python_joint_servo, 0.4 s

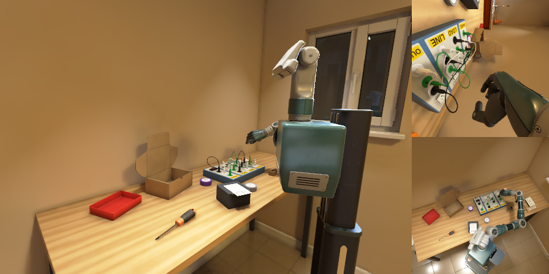R joints 117 129 -95 79 130 -74 -130, 251 -681 188, 73 -37 -58, 50 86 9, 12, tips 17 28 106, 17 66 108, 6 43 74, -10 40 65, -22 39 59. Torso joints 673. Base. Camera 170 723 453, 26 -95 -16, -96 -27 2
arm.servo_j([2.048, 2.252, -1.649, 1.377, 2.266, -1.294, -2.275])
arm.gripper.move(0.012)
arm.move_thumb(0.017, 0.028, 0.106)
arm.move_index(0.017, 0.066, 0.108)
arm.move_middle(0.006, 0.043, 0.074)
arm.move_ring(-0.010, 0.040, 0.065)
arm.move_little(-0.022, 0.039, 0.059)
torso.move(0.673)
base.move(0.000, 0.000, 0.000)

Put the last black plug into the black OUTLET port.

arm.servo_j([1.951, 2.252, -1.530, 1.444, 2.226, -1.292, -2.230])
arm.move_thumb(0.017, 0.027, 0.106)
arm.move_middle(0.006, 0.044, 0.074)
arm.move_little(-0.021, 0.039, 0.059)
